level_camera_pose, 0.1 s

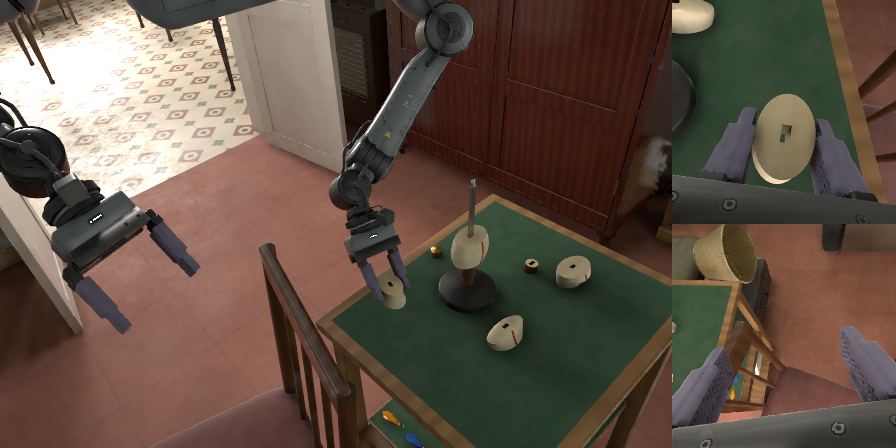R -269 430 423, 59 68 -43, -59 0 -81, 94. L 17 744 689, 30 72 -63, -90 0 -43, 48. Base. Camera 820, -8 63 77, 99 12 0
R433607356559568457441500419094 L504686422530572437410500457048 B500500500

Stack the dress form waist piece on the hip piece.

R433608356 L509677427520572433404500472035
